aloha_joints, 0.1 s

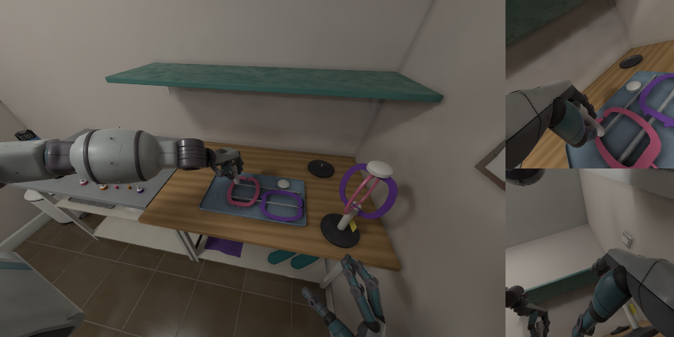R joints -10 20 -11 128 -2 38 54, 403 -78 125, 61 79 8, 39 -39 83, 119, tips 21 -14 152, 30 130 154, 6 130 154. L joints 93 78 -82 127 33 -48 63, 663 322 109, 22 -4 -98, -97 11 -22, 13, tips 21 -40 153, 34 -75 155, 8 -73 154. Torso joints 435. Base. Head 24 41. Camera 214 34 597, 69 31 -66, 41 -91 0
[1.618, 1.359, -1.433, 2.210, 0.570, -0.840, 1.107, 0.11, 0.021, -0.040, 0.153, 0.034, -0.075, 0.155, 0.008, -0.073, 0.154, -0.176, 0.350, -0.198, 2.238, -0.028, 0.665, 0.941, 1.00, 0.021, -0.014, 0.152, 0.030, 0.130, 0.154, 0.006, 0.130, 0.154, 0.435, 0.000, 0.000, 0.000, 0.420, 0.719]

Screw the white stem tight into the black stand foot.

[1.566, 1.247, -1.416, 2.171, 0.302, -0.870, 1.311, 0.00, 0.025, -0.070, 0.142, 0.031, -0.060, 0.149, 0.008, -0.061, 0.148, -0.176, 0.351, -0.197, 2.240, -0.028, 0.665, 0.942, 1.00, 0.021, -0.013, 0.152, 0.030, 0.130, 0.154, 0.006, 0.130, 0.154, 0.435, 0.000, 0.000, 0.000, 0.419, 0.719]
